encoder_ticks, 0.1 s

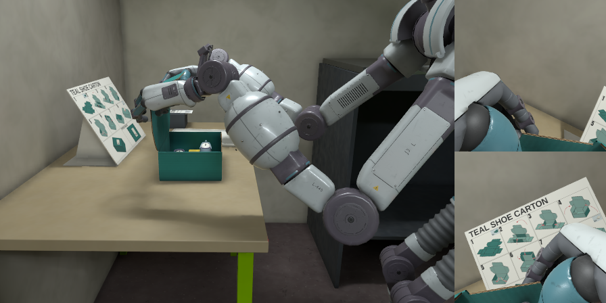R joints 69 13 7 80 46 -74 29, 947 -237 1009, 19 80 -58, 97 -23 0, 16, tips 22 41 152, 30 75 153, 6 80 154. L joints 56 12 -11 110 11 -72 76, 862 126 1011, 52 -63 -57, -77 -63 0, 23, tips 21 -36 153, 30 -79 154, 6 -80 154. Torso joints 434. Base. Camera 441 1115 1217, 19 -94 -29, -98 -20 1
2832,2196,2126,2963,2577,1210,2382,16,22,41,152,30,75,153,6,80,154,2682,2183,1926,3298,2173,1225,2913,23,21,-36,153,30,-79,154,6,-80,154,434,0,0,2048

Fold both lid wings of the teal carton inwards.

2832,2196,2127,2963,2577,1210,2381,20,21,35,154,30,75,155,6,77,155,2682,2184,1926,3298,2175,1226,2912,18,21,-40,153,30,-76,154,6,-76,155,434,0,0,2048
